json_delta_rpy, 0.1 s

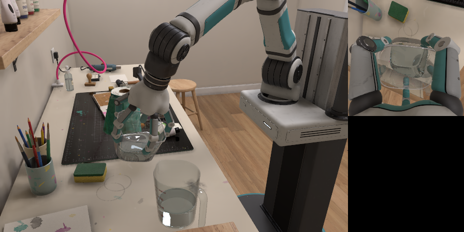R 614 264 236, 29 -24 -93, -72 58 -38, 112, tips 0 -62 147, 59 -19 146, 38 53 146, -38 53 146, -59 -18 146. Camera 670 959 602, -19 -89 -42, -98 21 0

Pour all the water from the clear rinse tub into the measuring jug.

{"arm": {"position": {"x": -3.2, "y": 3.4, "z": -1.0}, "rotation": {"roll": -1.9, "pitch": -2.5, "yaw": 0.1}, "grip": 0.61}}
